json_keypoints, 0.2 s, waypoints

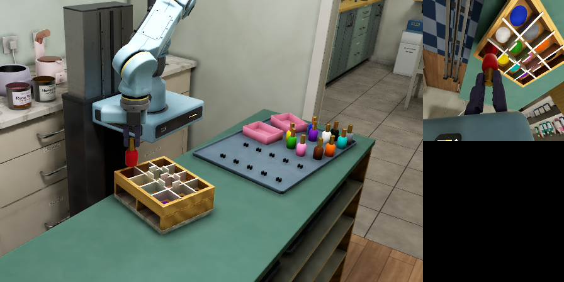R 417 -468 1045, 0 0 -100, 80 60 0, 14. Base. Camera 1105 -1252 1524, -47 78 -41, 84 54 7
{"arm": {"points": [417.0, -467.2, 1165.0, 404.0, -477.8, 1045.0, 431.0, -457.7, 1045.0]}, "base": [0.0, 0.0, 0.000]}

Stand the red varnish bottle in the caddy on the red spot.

{"arm": {"points": [417.3, -467.1, 1162.9, 409.7, -473.8, 1042.9, 425.8, -461.9, 1042.9]}}
